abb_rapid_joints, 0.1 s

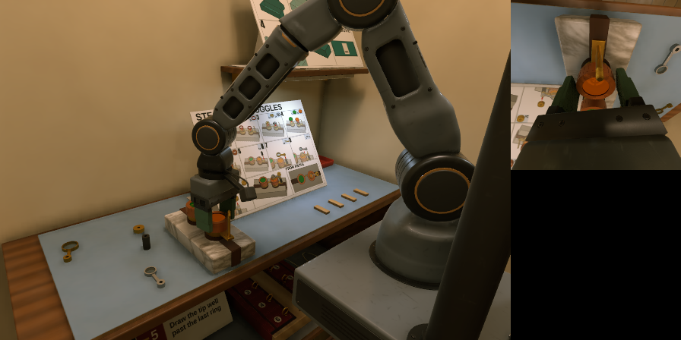R joints -34 23 118 0 39 20, 390 221 940, 0 0 -100, -25 97 0, 61. Torso joints 528. Base. Camera -129 553 1291, 71 -60 -36, -64 -77 3
MoveAbsJ [-33.9,23.0,117.7,-0.1,39.1,19.5], vmax, fine, tool0;
g_MoveTo 60.6;
Set_torso [528.0];
Set_base [0.0,0.0,0.0];

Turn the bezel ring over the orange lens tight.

MoveAbsJ [-34.0,23.1,117.7,0.0,39.1,-10.9], vmax, fine, tool0;
Set_base [0.1,0.0,0.0];
